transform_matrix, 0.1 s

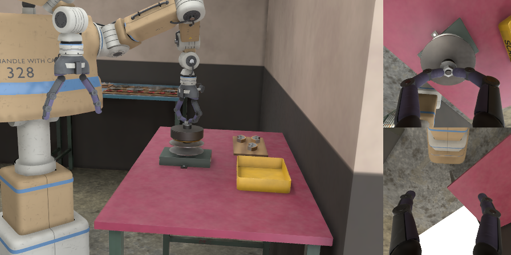R 284 7 280, 0 0 -100, 0 100 0, 126, tips 0 -74 146, 0 74 147. L 128 535 151, 0 0 -100, 99 16 0, 14, tips 0 18 129, 0 -13 131. Base. Camera 1329 -482 513, -73 64 -23, 65 76 3
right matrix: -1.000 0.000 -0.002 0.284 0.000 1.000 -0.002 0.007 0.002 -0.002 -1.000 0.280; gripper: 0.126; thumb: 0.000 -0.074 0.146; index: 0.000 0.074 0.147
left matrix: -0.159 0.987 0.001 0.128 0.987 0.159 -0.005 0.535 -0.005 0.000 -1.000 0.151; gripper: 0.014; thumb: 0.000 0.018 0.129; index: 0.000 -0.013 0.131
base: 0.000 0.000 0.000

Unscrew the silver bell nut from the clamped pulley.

right matrix: -1.000 0.000 -0.001 0.284 0.000 1.000 -0.001 0.007 0.001 -0.001 -1.000 0.280
left matrix: -0.615 0.788 0.000 0.128 0.788 0.615 0.004 0.534 0.003 0.002 -1.000 0.152; gripper: 0.000; thumb: 0.000 0.012 0.126; index: 0.000 0.000 0.124
